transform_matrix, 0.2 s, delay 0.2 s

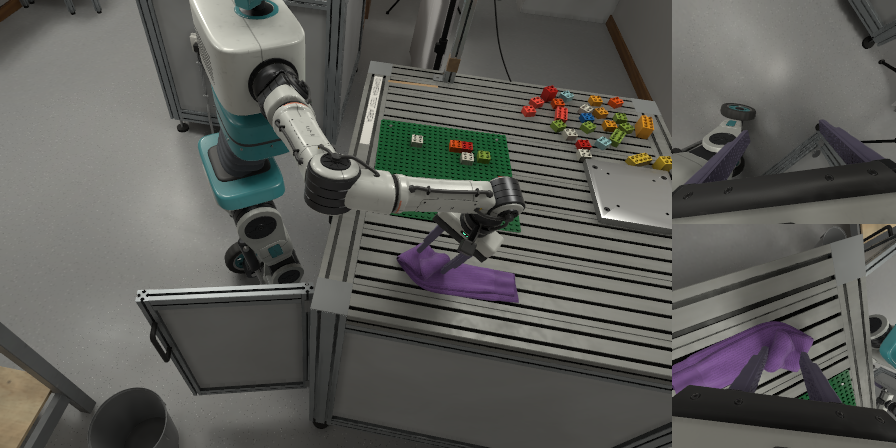R 268 -593 997, -13 25 -96, -44 85 28, 58. L 235 331 623, 0 1 -100, 92 40 0, 128. Base. Camera -195 -1000 1790, 29 56 -77, 91 -40 5
right matrix: -0.886 -0.444 -0.133 0.268 -0.463 0.850 0.251 -0.593 0.001 0.284 -0.959 0.997; gripper: 0.058
left matrix: -0.396 0.918 -0.003 0.235 0.918 0.396 0.006 0.331 0.007 0.000 -1.000 0.623; gripper: 0.128
base: 0.000 0.000 0.000

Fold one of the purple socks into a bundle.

right matrix: -0.811 -0.575 -0.112 0.310 -0.585 0.794 0.166 -0.634 -0.007 0.200 -0.980 1.027
left matrix: -0.396 0.918 -0.002 0.235 0.918 0.396 0.006 0.331 0.007 0.000 -1.000 0.623
